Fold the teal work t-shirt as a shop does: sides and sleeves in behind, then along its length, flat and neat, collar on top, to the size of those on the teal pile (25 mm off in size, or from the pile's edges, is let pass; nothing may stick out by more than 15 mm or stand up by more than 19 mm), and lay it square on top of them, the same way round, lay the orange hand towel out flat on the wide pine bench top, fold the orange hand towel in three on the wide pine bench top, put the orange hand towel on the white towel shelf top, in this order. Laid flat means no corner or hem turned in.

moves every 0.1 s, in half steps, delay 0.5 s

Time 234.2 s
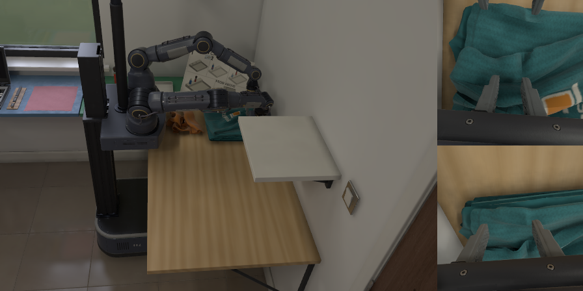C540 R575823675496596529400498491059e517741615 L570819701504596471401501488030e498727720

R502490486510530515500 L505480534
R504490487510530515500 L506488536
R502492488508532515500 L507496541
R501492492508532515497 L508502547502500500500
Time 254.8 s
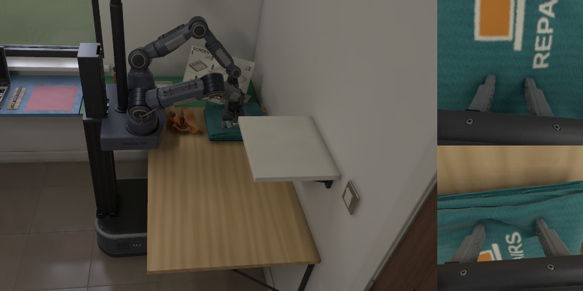C540 R542826677498598517401500487070e510722613 L544830720504597475401501487040e490714733

R498498500
hold
R499498496500500500497 L498490500
R500496488 L498474498
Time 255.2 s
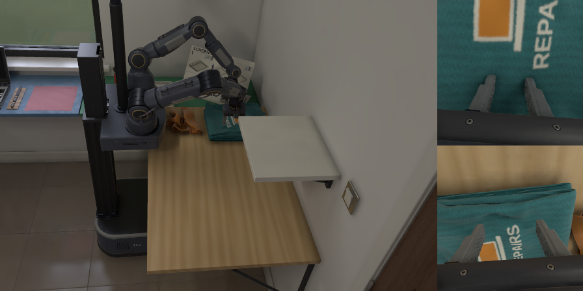C540 R543818674498598517401500488070e507716609 L544830720504597475401501487040e490714733

R501496480 L499458496
R500496474502500500500 L499448496
R501496469502500500496 L500442490
R501496469 L506436477498500500500
R503496467502500500497 L512430462496500501500
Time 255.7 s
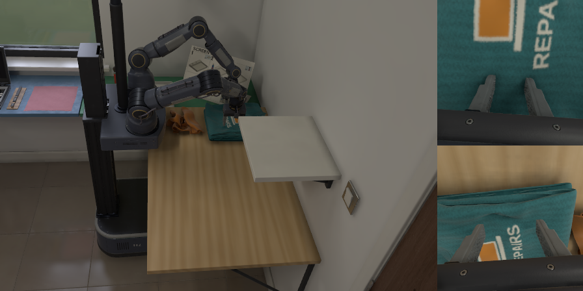C540 R543818673497598517401500488070e507716608 L544829720504597475401500487040e489712732

R503496467 L518428446
R503496467502500500497 L521434440496500499500
R503494467e493504471 L520444438
R503494467500500500497 L517454441
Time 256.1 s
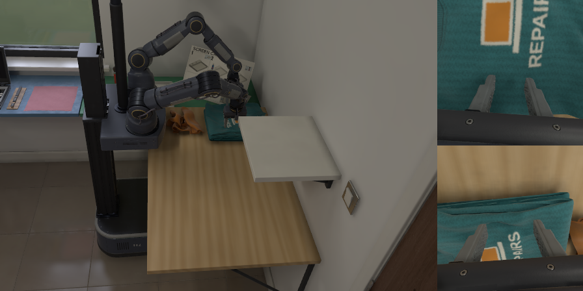C540 R543817667498598518401500487063e506715603 L545817718504597475401500487040e485705730

R502496465 L515462443498502500500
R501496469502500500500 L514472449
R500496474 L513480453498500498500
R500496476500500500496 L509484456
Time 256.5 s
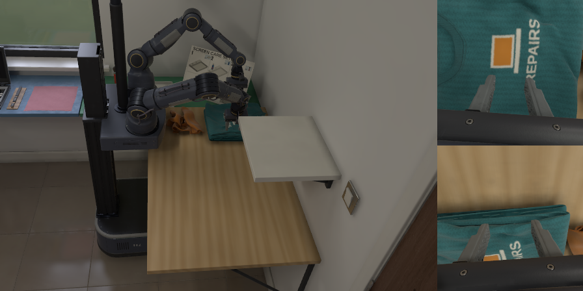C540 R545816660498598520401500488057e504715597 L549803706504596472401500487040e482701724

R501496480 L508490462498500500500
R502496486500500500500 L506494475
L500498488
L498498498
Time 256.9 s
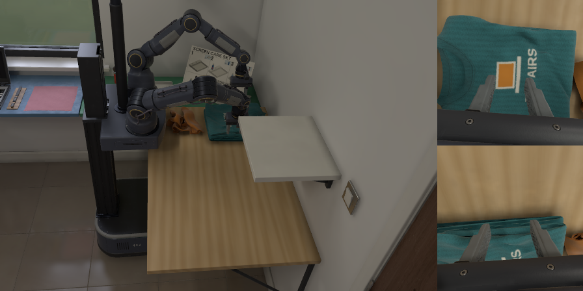C540 R545816653498598520401500488054e502715592 L553795694504596471401500488040e482701718

hold
hold
hold
hold
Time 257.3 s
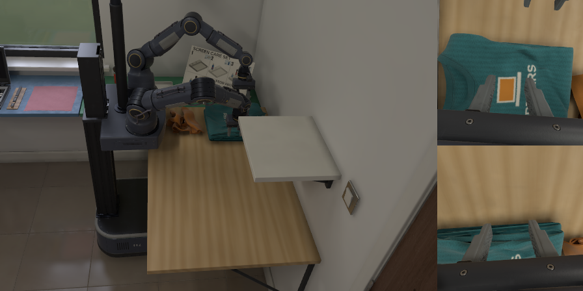C540 R546815649498598521401500488050e501714590 L555793687504595470401500488040e483702715

L499498504
hold
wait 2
R504498497505506503497 L500500502498500498500
R510498496507512507496 L507502503498500498497
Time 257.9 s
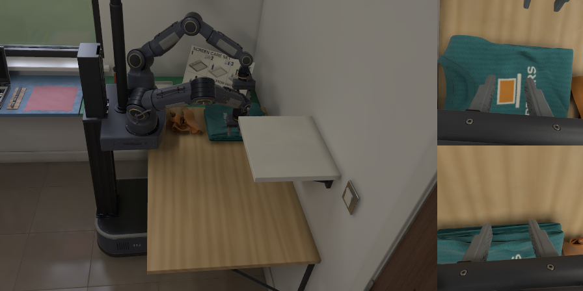C540 R546815649498598521401500488050e501714590 L555794687504595470401500488040e483702715

R512500496509514507500 L509502503498498498500
R512500500509514507500 L508502501498498498500
R514498500509516507496 L508502501498500498500
R514498498509518509495 L511504502497500496500
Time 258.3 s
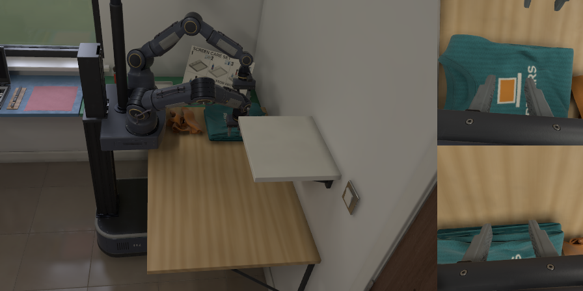C540 R546815649497598521401500488050e501715590 L555793687504595470401500488040e483702716

R514498498511518508500 L511504502
R516500499511518508500 L511502502496500499497
R516500499512518510500 L512502502495500497500
R518500501512520510495 L512504502495498497500
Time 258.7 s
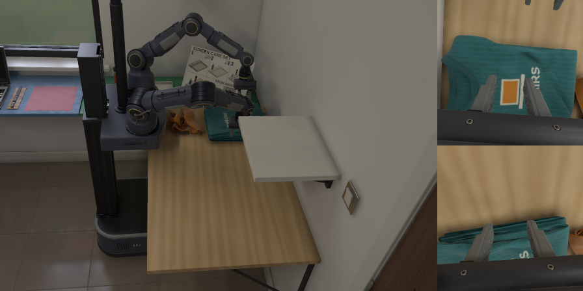C540 R549815648495596528400495499044e502718587 L557794687505595468401501487037e484704716

R518500499512522510500 L511504502
R518500501512522510497 L511504504497500496496
R518502501514522510500 L512504502495500497500
R519500503514522510497 L512504502495498497500
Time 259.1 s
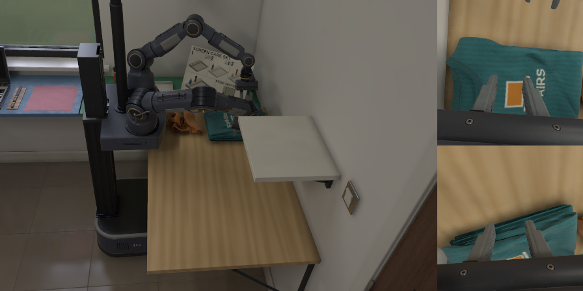C540 R553815647493593537401487512041e503723584 L560795687507594466401502487034e486706717

R519500505514524512500 L512506502
R519502505514524512496 L512506502497498496497
R521502505514524512500 L512506502495500497500
R522506500514526514497 L514504502495500497500
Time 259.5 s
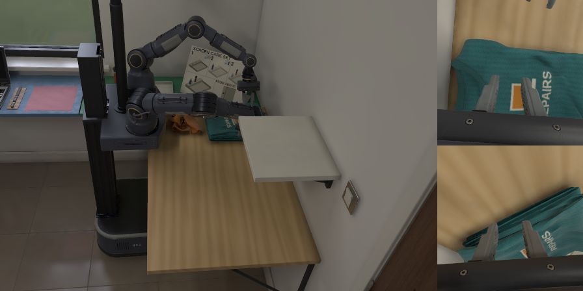C540 R558816647492588546406477526033e504728582 L563797688509593464401504486030e488708719

R526510498517526516500 L518508497495498497500
R501500494500498500497 L501500494502500502496
hold
hold
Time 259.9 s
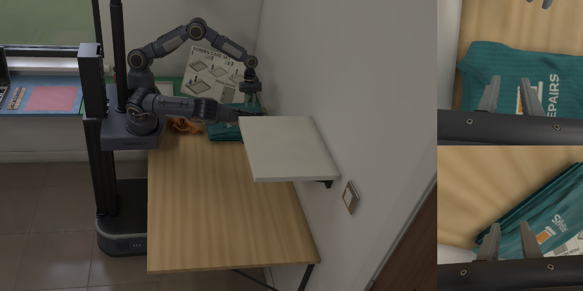C540 R562816649494582557414467539026e505733581 L566798688512592461401506485027e489711720

L502502498500500500500
hold
R500502498500500500500
R497502505
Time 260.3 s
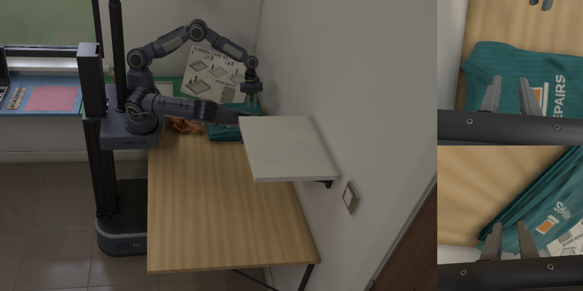C540 R563816650494580560418462542020e505734581 L567798689512591460401506485023e490712719

R493504509
R491504509
R493500507
hold
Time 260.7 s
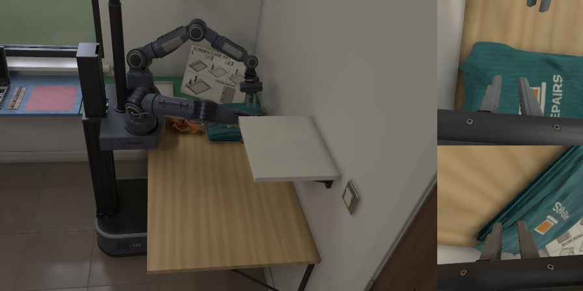C540 R563816650493580560418462542020e505734581 L567798688512591460401506485023e490712720

hold
hold
R504498512498502500480 L499498504500500498477
R510498523498504502486 L499498506498500498500
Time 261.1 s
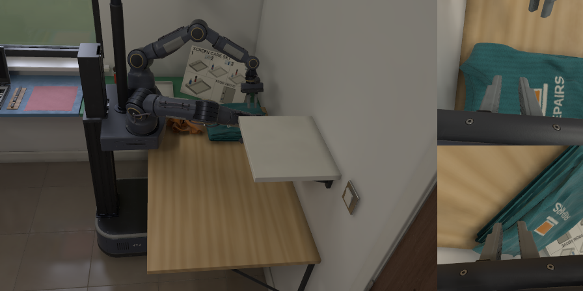C540 R562817652493580560418462542020e506734581 L568799688511591461401506485023e490712720

R513498530498504502500 L501500508
R515500528498504502500 L503500508498498498500
R515498528498504502500 L503500508
R515498528496504503505 L501498508498500498496
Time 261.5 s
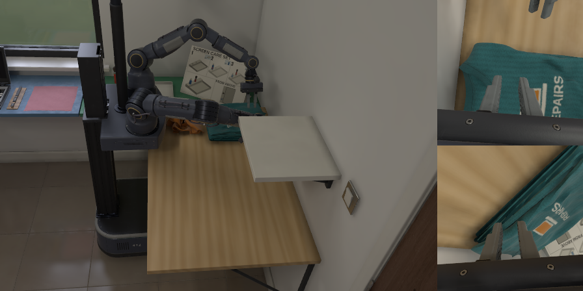C540 R562816652494580560418462542020e505733581 L568798688512591461401506485023e490711720

R515498528496504501500 L503500506498500498500
R515500528498506502503 L503500506
R516500526498506502500 L503500506498498498500
R518498523496506503503 L505500505497498496500
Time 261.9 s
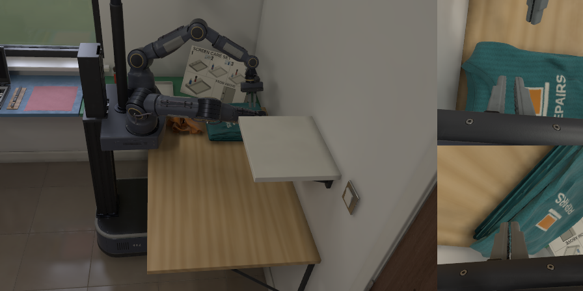C540 R566817659494580559420460545002e509735588 L569799690513590459402507484000e490712721

R516498522496506503500 L505502505497500496500
R513500518496506503503 L503502506498500498504
R515500516496506503500 L505502503498500498500
R516498514496506503500 L505502503497498496500
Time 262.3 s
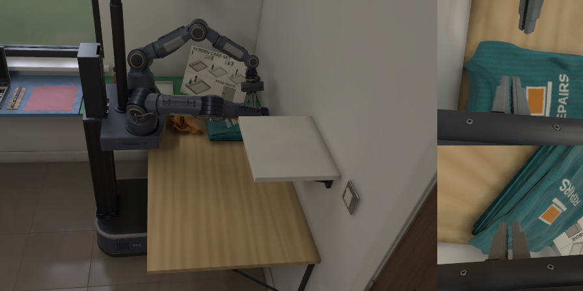C540 R570817665494581558423460549006e512736594 L570799691514590458402508483004e490713723

R516500512497508505500 L505502503497498496500
R513500508499508504500 L505502503497498496503
R512502502504514510500 L507502503496500499500
R512504498509522517503 L506502501496500499500
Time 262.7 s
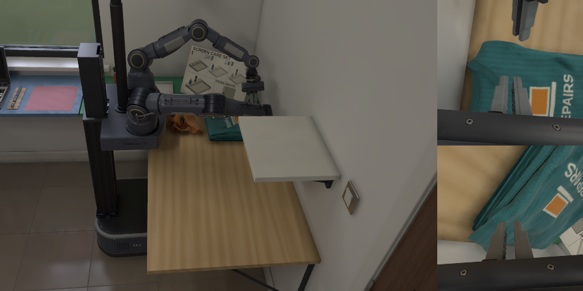C540 R574817669495583556426459554010e514737600 L571800692516589456402509483006e491714724

R515508492513528520500 L506504501497498496500
R514512486513528520497 L504504501497498496500
R515518481513528520500 L504504501
R513520482515528520487 L506504501498500498500
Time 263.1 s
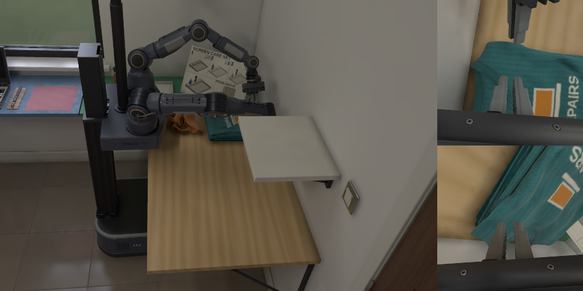C540 R577817671495583556432456559010e515740604 L573801692518587454402511482007e492715725

R512518484515526520500 L506506499498500498500
R508518487513526520500 L506504497496498499500
R505516493513524518500 L505504495496498499500
R502512498514520514500 L505506493498500498503
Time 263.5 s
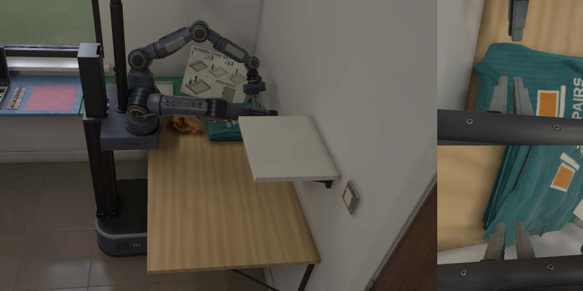C540 R581820668495576565454441566013e516747602 L575802692520586453403512481007e493716726

R498510500516514510500 L507508491498500498503
R496510503517508507500 L506508489497500496503
R499508504517506505500 L506506489497500496503
R497508505515506506500 L504508489498500498496
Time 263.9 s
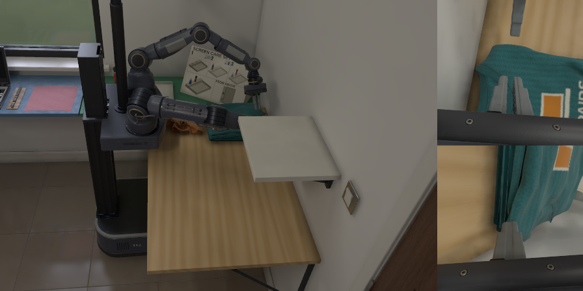C540 R583825665497568573477428566000e516754599 L577803692521585451403512480007e494719727

R496506503515506506500 L504508489498498498500
R498504502515506506500 L506506487498498498500
R498504502515506506500 L506506485498500498500
R496504503513506504500 L506508485498500498495
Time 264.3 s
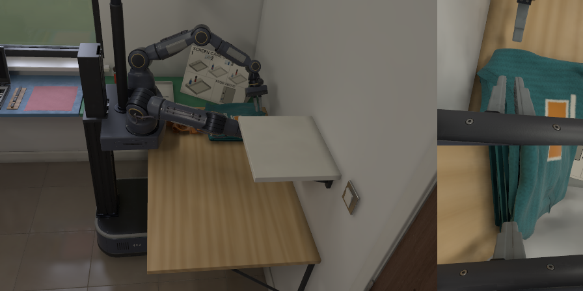C540 R584827665499558581487419557000e515761596 L579805689522583450403514480010e495721726

R494506503513506504500 L504508487
R496504503513504504500 L504506487498500498500
R496502503511504504500 L504506487496500499500
R496502503511506504500 L504506489
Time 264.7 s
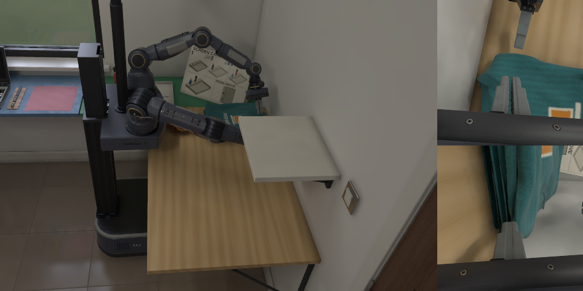C540 R584829666501550587493413549000e515765595 L580807687523582449403514479003e496723725

R496502503511506504500 L502506489
R496502503509504503500 L502506489
L501502494
R496498501502500500500
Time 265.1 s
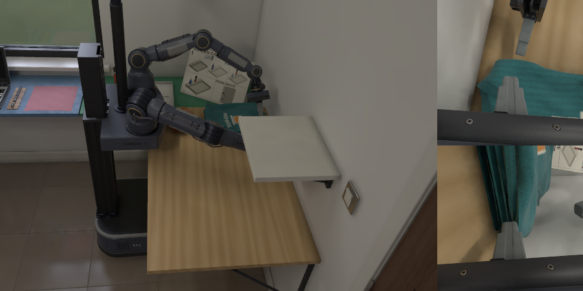C540 R583830666503540592498408540000e513772594 L582809683524581447403514478000e497727724

hold
hold
hold
hold
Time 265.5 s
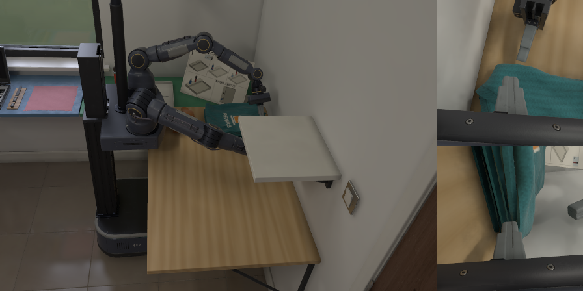C540 R583831666505535594501406535000e512775593 L583811681524581446403514478000e498729722

hold
L498498500
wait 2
L496498501
hold
R499498504
R502502510
R501504518
R500502526
R500492522
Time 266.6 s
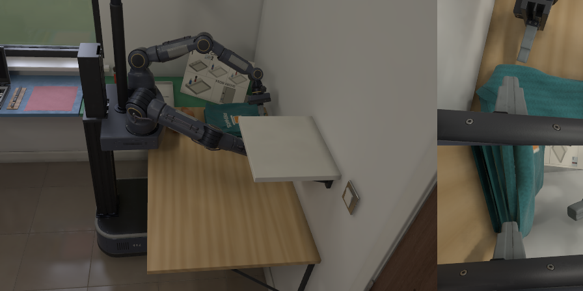C540 R583831666504534594501406534000e512775593 L583810681524581446403514478000e498729722

R498482514
R499476508
R497476509
R496480515
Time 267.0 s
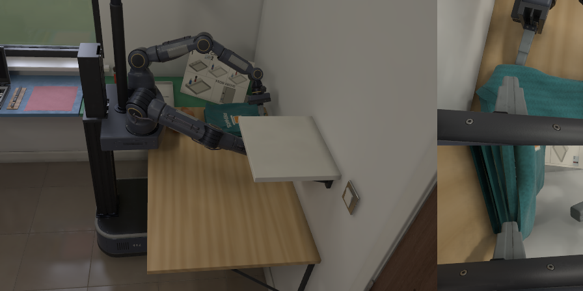C540 R584832670504534594501406534000e513776596 L583810681524581446403514478000e498729722

R497484519
R495488521
R495492521
R497494517
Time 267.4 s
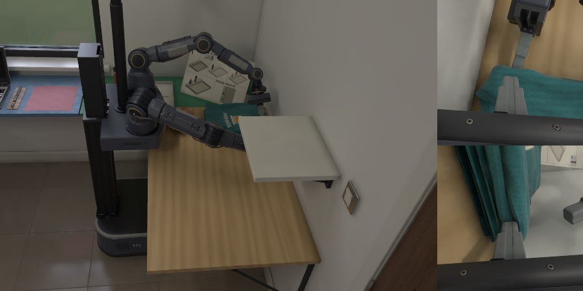C540 R584828672504534594501406534000e514773596 L583810681524581446403514478000e498729722

R495496509
hold
hold
hold
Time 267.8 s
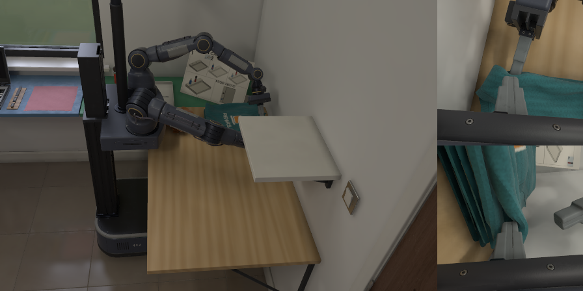C540 R584826676504534594501406534000e514771597 L583810681524581446403514478000e498729722

L503518504
L505538505
L504544499498498500500
L501536492
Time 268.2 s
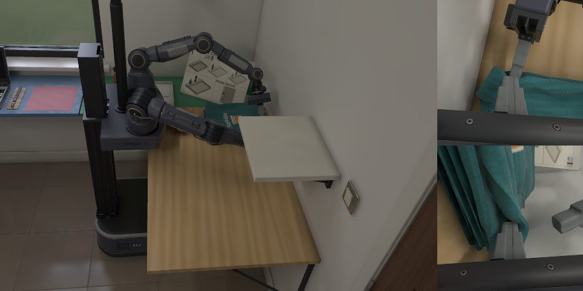C540 R584825677505534594501406534000e514771597 L583810681524581446403514478000e498729722

L500524486
L501512482
L499506482
L497504484
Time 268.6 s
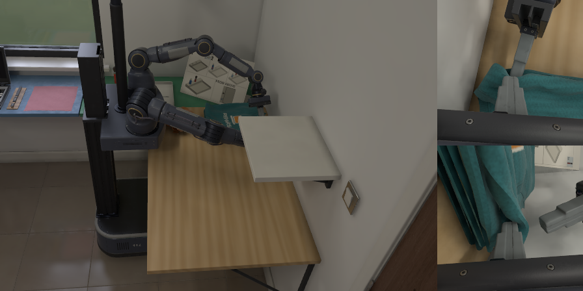C540 R584826677505534594501406534000e514771597 L584817681524581446404514478000e500734722

L498500488
L497500492
R496496511 L497500494
R497498517 L497500492
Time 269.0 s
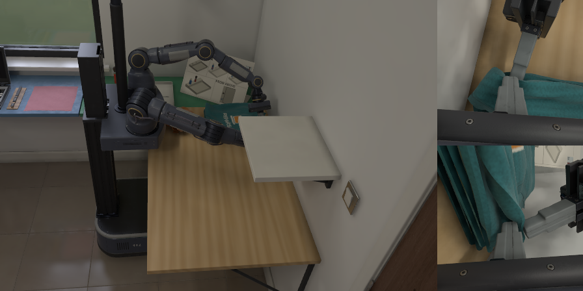C540 R584826677505534594501406534000e514771597 L585821677525581446404514477000e501738720

R497500519
R497500519 L495500493
R497498519 L494498491
R497498519 L496498490
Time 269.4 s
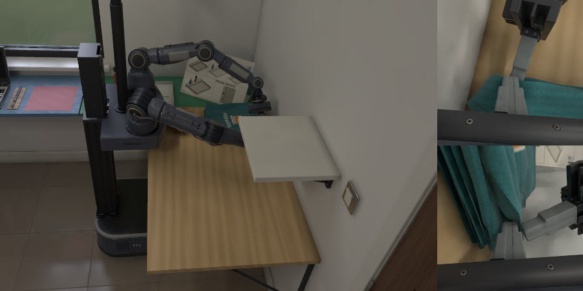C540 R584826677505535594501406535000e514771597 L585821676525581446404514477000e501738719

hold
hold
hold
hold
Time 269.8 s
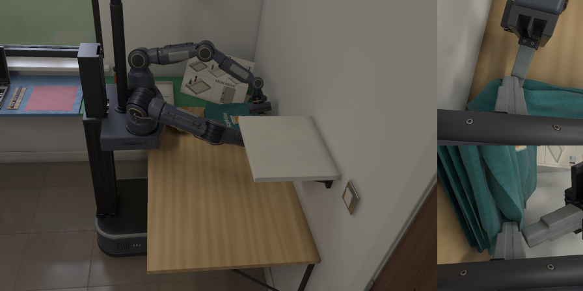C540 R584827679505535594501406535000e515772599 L585821675525581447404515477000e501738719

L495500495
L494492499
L493484505500502500500
L488478524506500501500
L482480541514500502500
L477494548520500501500
R498498500 L477518546521500503500
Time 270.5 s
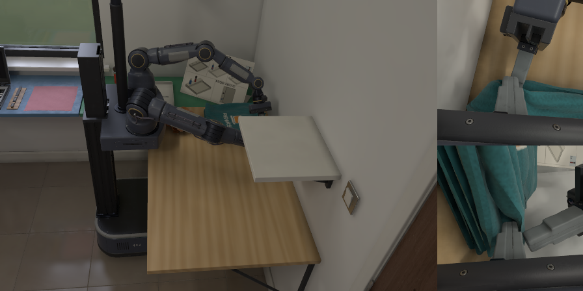C540 R584827680505534594501406534000e515772600 L586820675525581447404514477000e501738718

L481538531519500503500
L488550516514500502500
L493548507510500500500
R498498498 L496538503506500501500
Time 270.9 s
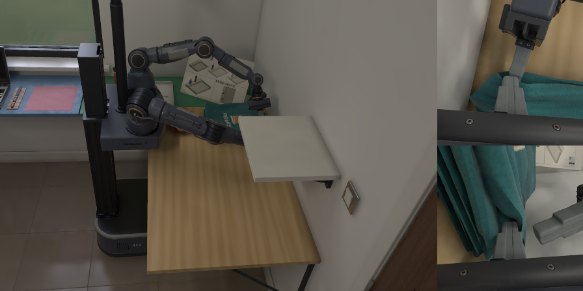C540 R584827681504534594501406534000e515772600 L583817681524585453404515479000e499730719

R496496488 L498518500
R496496478 L496506501
R497496470
R496498464498500500500
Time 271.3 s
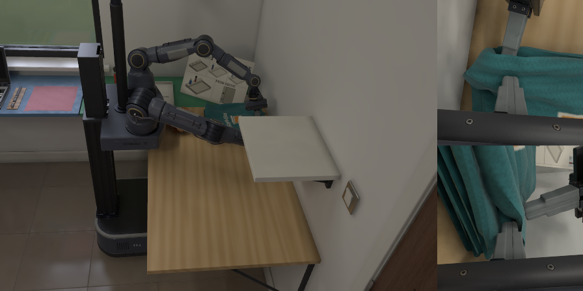C540 R584827681504534594501406534000e515772600 L580826687522590463403516481000e500733716

R495498454492500501500
R493494455486500500500
R495494468
R496498490496500501500
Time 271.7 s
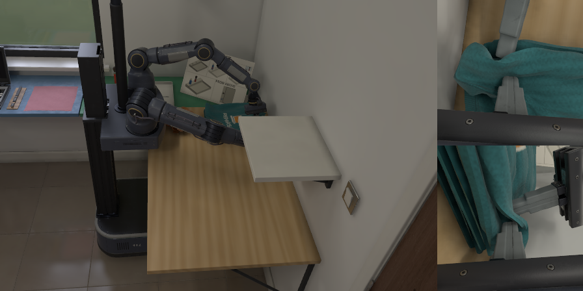C540 R584827678505534594501406534000e514772597 L580829687522591465403516481000e500735716

R496500503
hold
R498494500
R501478504494500499500
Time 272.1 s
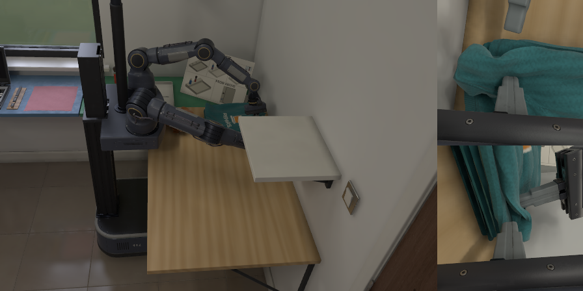C540 R583826668505540591502408540000e513767592 L580829687522591465403516481000e500735716

R503462508486502500500
R504454514480502501500
R503460520478502502500
R501468532478502502500e509452531
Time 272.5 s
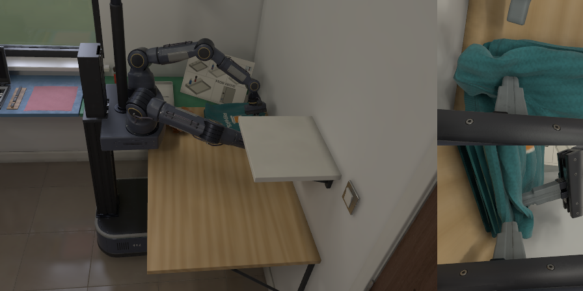C540 R583826668504541591502409541000e513767592 L580829687522591465403516481000e500735716

R499476543480502501500
R495486547484502501500
R495496545486502500500
R493524530
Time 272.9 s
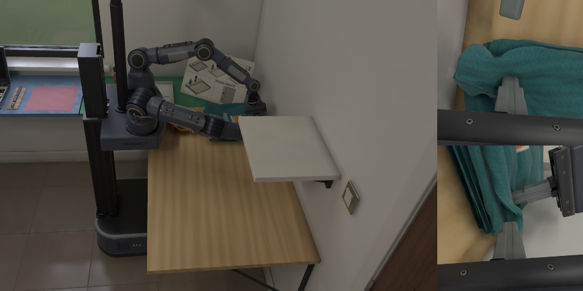C540 R584819670505551586503414551000e515754594 L580829687522591465403516481000e500735716

R496550511
R498558498
R499550496
R498536498
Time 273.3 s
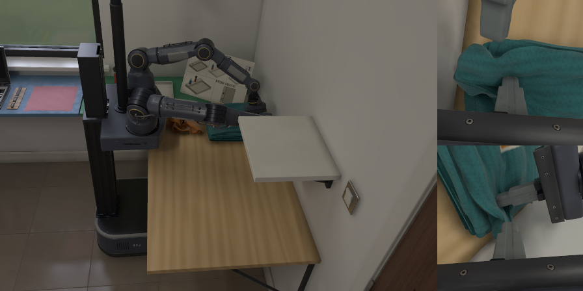C540 R584815679506562578505422562000e516747602 L580829687522591465403516481000e500735716

R498520500
R496510501
R498496500
R509462503
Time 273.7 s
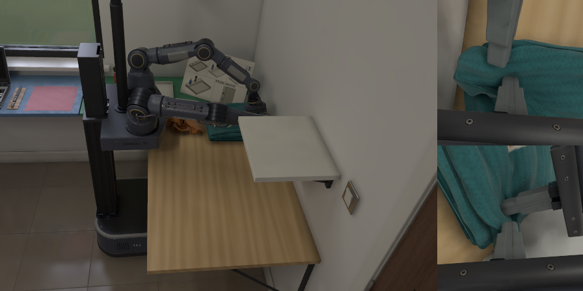C540 R584825681506564577505423564000e517754604 L580829687522591465403516481000e500735716

R519438507498500500500
R526476508
R523536506
R513548504
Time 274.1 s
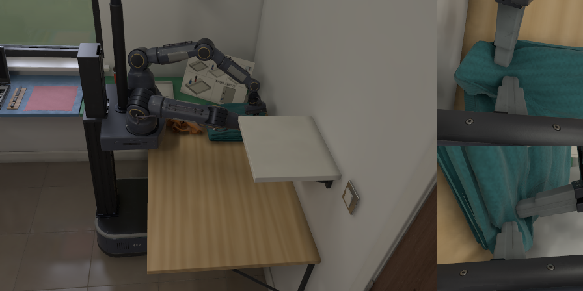C540 R584829681506564577505423564000e517756604 L580829687522591465403516481000e500735716

R502526502
R496508501
R494496499
R489462498
